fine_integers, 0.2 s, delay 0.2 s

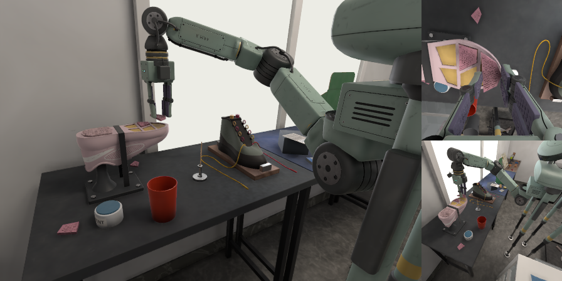R 683 253 226, 0 0 -100, 11 -99 0, 31. Base. Camera 15 479 383, 80 -50 -34, -52 -85 3
68273,25257,22585,31321,1717,50,3055,0,0,0

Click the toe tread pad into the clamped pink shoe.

67724,25792,21611,31367,47,64,2142,8,1,-2
